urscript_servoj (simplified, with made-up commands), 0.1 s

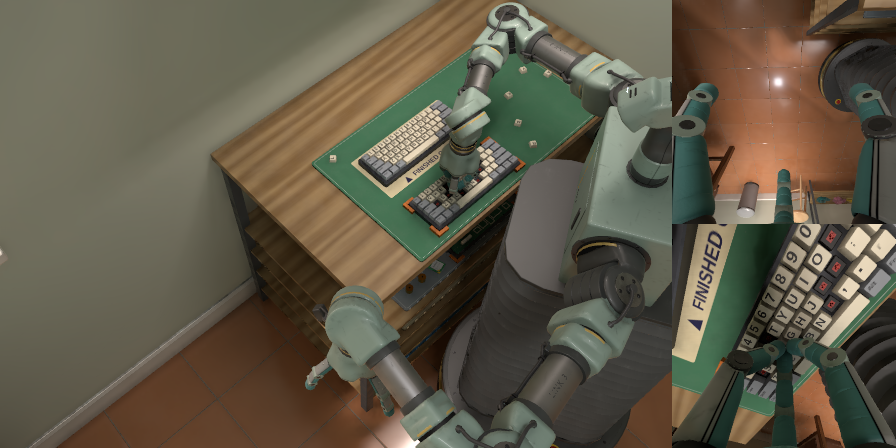R joints 79 42 -94 132 -137 105 85, 354 -160 50, 0 0 -100, -88 47 0, 1, tips 0 -7 148, 10 6 148, -5 4 147. L joints 120 74 -105 108 -122 126 -100, 401 434 245, 0 0 -100, 0 -100 0, 142, tips 0 82 147, 71 -41 147, -71 -41 147. Torso joints 342. Base. Camera 257 825 1386, 21 -50 -84, -94 -34 -4
right: servoj([1.3846, 0.7350, -1.6482, 2.3042, -2.3873, 1.8297, 1.4918])
right: rq_move(253)
right: set_thumb([0.000, -0.007, 0.148])
right: set_index([0.010, 0.006, 0.148])
right: set_middle([-0.005, 0.004, 0.147])
left: servoj([2.0925, 1.2884, -1.8287, 1.8765, -2.1341, 2.1936, -1.7532])
left: rq_move(0)
left: set_thumb([0.000, 0.082, 0.147])
left: set_index([0.071, -0.041, 0.147])
left: set_middle([-0.071, -0.041, 0.147])
set_torso([0.342])
set_base([0.000, 0.000, 0.0000])

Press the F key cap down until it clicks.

right: servoj([1.3494, 0.7330, -1.6691, 2.2786, -2.4162, 1.8036, 1.4877])
right: rq_move(255)
right: set_thumb([0.000, 0.007, 0.140])
right: set_index([-0.005, -0.003, 0.138])
right: set_middle([0.010, -0.005, 0.137])
left: servoj([2.0883, 1.2796, -1.8291, 1.8674, -2.1320, 2.1909, -1.7526])
set_base([0.000, 0.000, 0.0002])
